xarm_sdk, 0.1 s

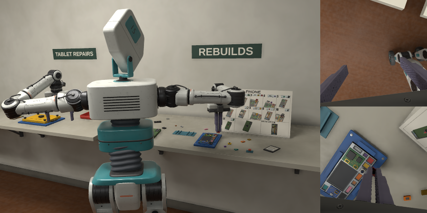R 305 -536 58, -1 0 -100, 7 -100 0, 8. L 270 410 179, 0 0 -100, 0 -100 0, 128. Base. Camera -1296 -157 616, 97 -2 -24, -2 -100 -4
right.set_servo_cartesian([304.9, -536.5, 57.9, 179.9, 0.6, 4.2])
right.set_gripper_position(54)
left.set_servo_cartesian([269.7, 409.8, 179.0, -180.0, 0.0, 0.0])
left.set_gripper_position(850)
base.move(0.0, 0.0, 0.0)

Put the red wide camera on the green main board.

right.set_servo_cartesian([321.6, -525.2, 50.9, 180.0, 0.1, 4.9])
right.set_gripper_position(45)
left.set_servo_cartesian([269.4, 409.6, 179.3, -180.0, 0.0, 0.0])
